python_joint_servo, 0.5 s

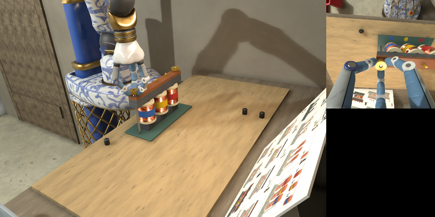R joints 72 20 52 105 -18 63 -87, 426 -200 175, 1 0 -100, 28 96 0, 21, tips 0 -18 146, 16 10 146, -16 10 146. Torso joints 532. Base. Camera 1045 -655 498, -66 60 -46, 70 71 -9
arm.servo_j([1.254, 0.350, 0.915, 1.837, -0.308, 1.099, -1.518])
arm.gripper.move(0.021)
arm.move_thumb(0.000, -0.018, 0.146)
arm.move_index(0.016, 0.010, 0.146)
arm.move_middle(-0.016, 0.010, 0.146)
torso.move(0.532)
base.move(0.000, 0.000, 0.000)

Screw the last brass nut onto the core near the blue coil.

arm.servo_j([1.088, 0.298, 0.697, 1.840, -0.220, 1.074, -0.534])
arm.gripper.move(0.006)
arm.move_thumb(0.000, -0.009, 0.141)
arm.move_index(0.003, 0.002, 0.139)
arm.move_middle(-0.003, 0.001, 0.139)
